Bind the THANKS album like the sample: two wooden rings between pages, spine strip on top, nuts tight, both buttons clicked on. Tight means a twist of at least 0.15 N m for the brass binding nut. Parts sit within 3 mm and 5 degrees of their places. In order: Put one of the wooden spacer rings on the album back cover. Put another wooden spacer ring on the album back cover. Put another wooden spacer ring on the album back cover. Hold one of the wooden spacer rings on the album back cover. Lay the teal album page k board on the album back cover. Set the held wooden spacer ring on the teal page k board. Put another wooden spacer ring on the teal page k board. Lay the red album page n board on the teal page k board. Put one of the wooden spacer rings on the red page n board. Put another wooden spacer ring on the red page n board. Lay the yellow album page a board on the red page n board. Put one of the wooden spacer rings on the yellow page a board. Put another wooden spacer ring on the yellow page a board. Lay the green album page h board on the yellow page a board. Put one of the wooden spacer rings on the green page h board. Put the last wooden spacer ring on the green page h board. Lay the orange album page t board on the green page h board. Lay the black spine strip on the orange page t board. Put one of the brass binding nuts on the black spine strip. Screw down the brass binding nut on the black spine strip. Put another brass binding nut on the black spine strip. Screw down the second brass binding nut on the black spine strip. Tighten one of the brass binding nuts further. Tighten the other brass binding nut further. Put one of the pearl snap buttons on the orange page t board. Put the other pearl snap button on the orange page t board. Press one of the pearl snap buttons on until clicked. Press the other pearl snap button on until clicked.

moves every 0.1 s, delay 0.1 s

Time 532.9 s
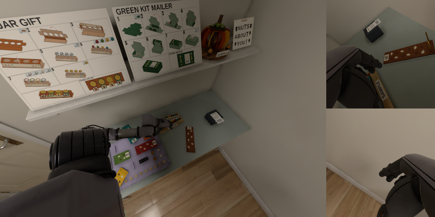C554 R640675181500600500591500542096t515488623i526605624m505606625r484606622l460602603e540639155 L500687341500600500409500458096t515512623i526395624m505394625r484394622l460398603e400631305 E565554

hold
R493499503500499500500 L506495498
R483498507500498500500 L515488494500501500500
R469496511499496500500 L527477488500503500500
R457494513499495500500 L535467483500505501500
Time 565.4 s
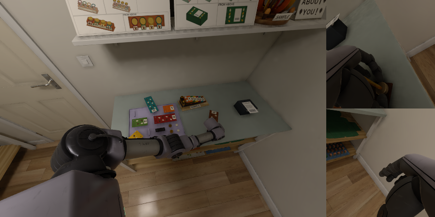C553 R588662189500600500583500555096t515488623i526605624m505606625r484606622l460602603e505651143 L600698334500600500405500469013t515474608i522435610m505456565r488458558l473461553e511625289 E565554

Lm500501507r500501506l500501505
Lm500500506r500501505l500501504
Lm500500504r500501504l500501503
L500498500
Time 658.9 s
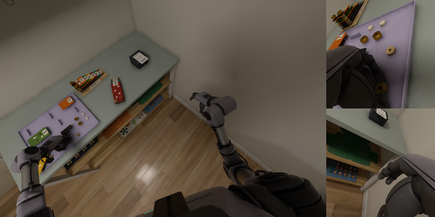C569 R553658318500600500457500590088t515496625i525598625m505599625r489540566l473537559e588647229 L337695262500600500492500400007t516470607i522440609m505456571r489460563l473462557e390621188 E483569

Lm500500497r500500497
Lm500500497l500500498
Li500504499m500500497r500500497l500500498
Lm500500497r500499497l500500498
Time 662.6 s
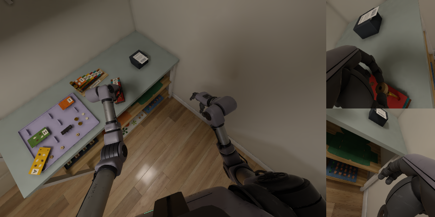C569 R553658318500600500457500590088t515496625i525598625m505599625r489540566l473537559e588647229 L420677343500600500481500402007t515470608i522440610m505455564r488458558l473461553e446630246 E483569

L500513500
L500515500
L500520499
L500524500
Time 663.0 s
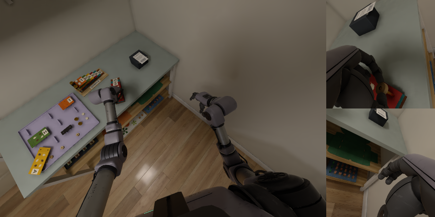C569 R553658318500600500457500590088t515496625i525598625m505599625r489540566l473537559e588647229 L420682343500600500481500402007t515470608i522440610m505455564r488458558l473461553e446630246 E483569

L500521500
L500513500500500500500
hold
L500502500
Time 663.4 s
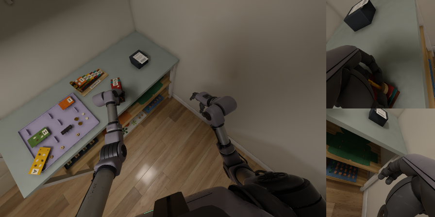C569 R553658318500600500457500590088t515496625i525598625m505599625r489540566l473537559e588647229 L420689343500600500481500402007t515470608i522440610m505455564r488458558l473461553e445630247 E483569

hold
hold
Lt500497500i500504498r500499500l500499499
Lt500498500i500503498
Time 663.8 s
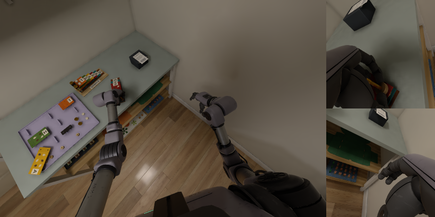C569 R553658318500600500457500590088t515496625i525598625m505599625r489540566l473537559e588647229 L420689343500600500481500402007t515470608i522440610m505455564r488458558l473461553e445630247 E483569

Lt500499500i500501500r500501500l500501500
Lt500500499i500499500r500501500l500501501
Lt500501499
Li500499500
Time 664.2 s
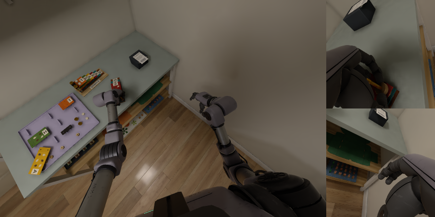C569 R553658318500600500457500590088t515496625i525598625m505599625r489540566l473537559e588647229 L420689343500600500481500402009t515471608i522439610m505455564r488459558l473461553e445630247 E483569

Lt500501500i500499500
Lt500504500i500496500
Lt501505501i501492500m500501503r500501503l500500502
Lt501503501i501494500m500501506r500501505l500501504
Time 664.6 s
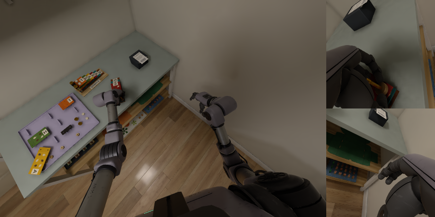C569 R553658318500600500457500590088t515496625i525598625m505599625r489540566l473537559e588647229 L420689343500600500481500402013t515474608i522437610m505455564r488459558l473461553e445630247 E483569

Lt500500501i500497500m500500506r500501506l500501505
Lt500499500m500500506r500500505
Lm500500504l500500502
L500497500r500500502l500500501
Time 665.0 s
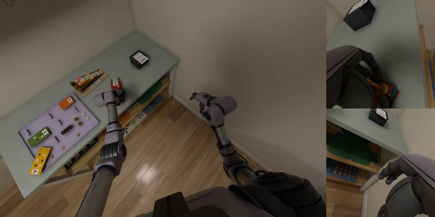C569 R553658318500600500457500590088t515496625i525598625m505599625r489540566l473537559e588647229 L420689343500600500481500402016t515475608i523432610m505456573r489460565l473462558e445630247 E483569

L500489500m500500502l500500501
L500478500
L500463500
L500453500
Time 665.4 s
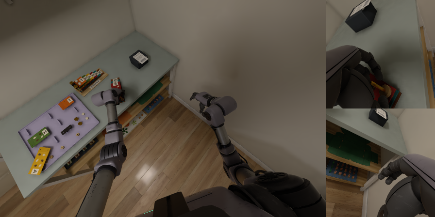C569 R553658318500600500457500590088t515496625i525598625m505599625r489540566l473537559e588647229 L420683343500600500481500402016t515475608i523432610m505456574r489460566l473462559e446631246 E483569

L500455501
L500464501
L500480500
L500493500
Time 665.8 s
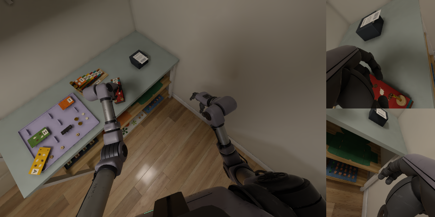C569 R553658318500600500457500590088t515496625i525598625m505599625r489540566l473537559e588647229 L420666343500600501481500402016t515475608i523432610m505456574r489460566l473462559e446629247 E483569

hold
hold
hold
Lt500503504i500496506m500500505
Lt499513513i501483515m500495524
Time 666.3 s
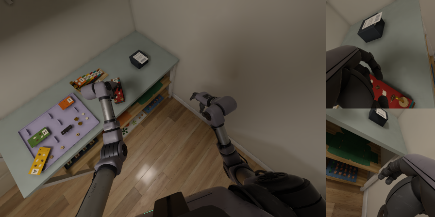C569 R553658318500600500457500590088t515496625i525598625m505599625r489540566l473537559e588647229 L420666343500600500481500402016t515475608i523432610m505456575r489460566l473462559e446629248 E483569

Lt499527516i502470515m500472544
Lt500532509i503470507m500449543
Lt501524502i502483501m500444525
Li501492498m500466505
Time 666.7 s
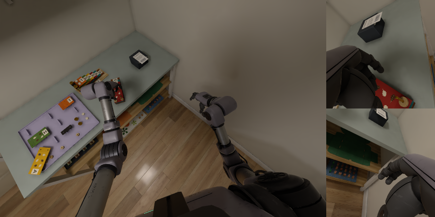C569 R553658318500600500457500590088t515496625i525598625m505599625r489540566l473537559e588647229 L420666343500600500481500402090t515508624i526397625m505410626r489460566l473462559e446629248 E483569

Lm500483499
hold
hold
hold
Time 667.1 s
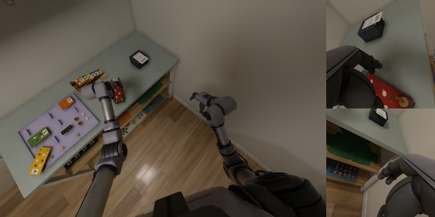C569 R553658318500600500457500590088t515496625i525598625m505599625r489540566l473537559e588647229 L420666343500600500481500402096t515512623i526396625m505394625r489460566l473462559e446629248 E483569

L490501489500495500500t500493501i500503500m500504500
L478502478500488500500t500492501i500505500m500506500
L467504466499482500500i500504500m500506500
L461504461499479500500m500506500
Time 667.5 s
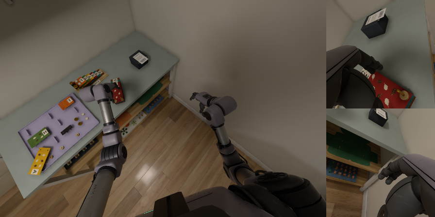C569 R553658317500600500457500590088t515496625i525598625m505599625r489540566l473537559e588647228 L415666337500600500491500400091t515505624i525401626m505398625r489460566l473462559e444634241 E483569

L457505457500477500500t500498501i500499500m500502501
L456505457500476500500t499500500i500501500m500502500
L456505456500476500500i500502500m500501500
L456504457499476500500
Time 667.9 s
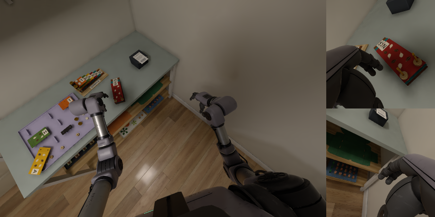C569 R553658317500600500457500590088t515496625i525598625m505599625r489540566l473537559e588647229 L398668320500600500524500403087t515503625i525402626m505402625r489460566l473462559e436642226 E483569

L456505456499476500500
L457505457499477500500
L457505457500477500500
L457504457500476500500
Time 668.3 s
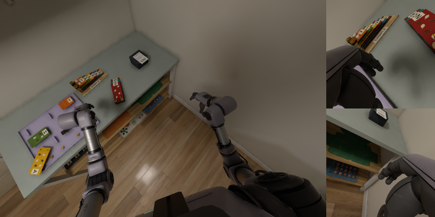C569 R553658318500600500457500590088t515496625i525598625m505599625r489540566l473537559e588647229 L378670300501600500557499418086t515504624i525403625m505402625r489460566l473462559e426644210 E483569

L457505456499476500500
L457505456499476500500
L457505457499477500500
L457504457499477501500
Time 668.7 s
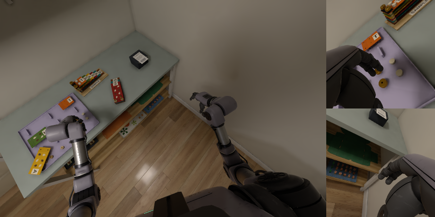C569 R553658318500600500457500590088t515496625i525598625m505599625r489540566l473537559e588647229 L362672285501600499579499439086t515504624i525403625m505402625r489460566l473462559e414640196 E483569

L457504457499476501500
L457505457500476501500
L457505457500476500500
L456504457499476500500
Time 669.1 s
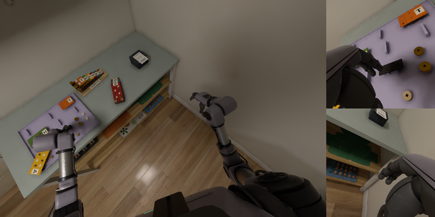C569 R553658318500600500457500590088t515496625i525598625m505599625r489540566l473537559e588647229 L344674267501600499595499468086t515504624i525403625m505402625r489460566l473462559e403633185 E483569

L456504457499476500500
L458504458499478501500
L457505457499483501500
L456504457499490500500
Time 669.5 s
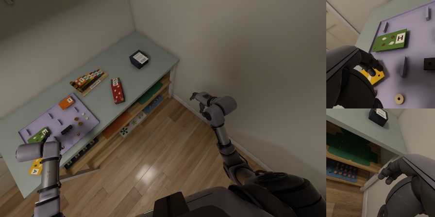C569 R553658318500600500457500590088t515496625i525598625m505599625r489540566l473537559e588647229 L325676247501600499600499502086t515504624i525403625m505402625r489460566l473462559e395625179 E483569

L455504458500500500500
L458504462500507500500
L467506470500508501500
L480506482500506501500
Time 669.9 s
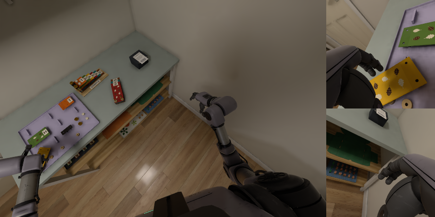C569 R553658317500600500457500590088t515496625i525598625m505599625r489540566l473537559e588647229 L309678233502600498600498499086t515504624i525403625m505402625r489460566l473462559e387614172 E483569

L490506491500504500500
L494505495
hold
hold
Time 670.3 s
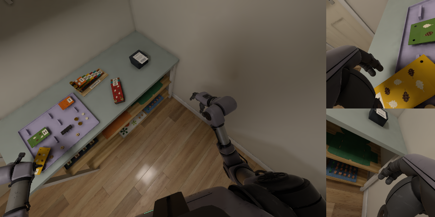C569 R553658318500600500457500590088t515496625i525598625m505599625r489540566l473537559e588647229 L304680229501600498600498495086t515504624i525403625m505402625r489460566l473462559e387614172 E483569

hold
hold
L500511500
L500521501
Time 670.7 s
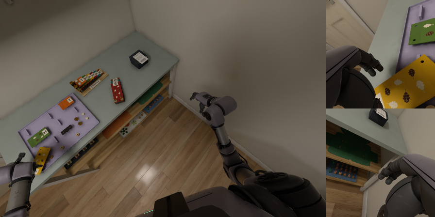C569 R553658318500600500457500590088t515496625i525598625m505599625r489540566l473537559e588647229 L304680229501600498600499495086t515504624i525403625m505402625r489460566l473462559e387615173 E483569

L501522502
L500514501
L499507500
hold
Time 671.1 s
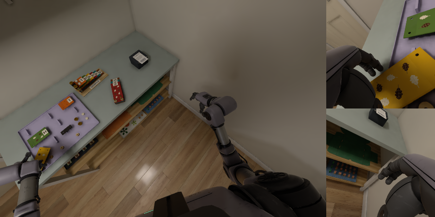C569 R553658318500600500457500590088t515496625i525598625m505599625r489540566l473537559e587647229 L304687229502600498600498495086t515504624i525403625m505402625r489460566l473462559e390620177 E483569

hold
hold
L500500499t500498500i500502500m500502500
Lt500494500i500505500m500506500
Lt500491500i499508500m500509500
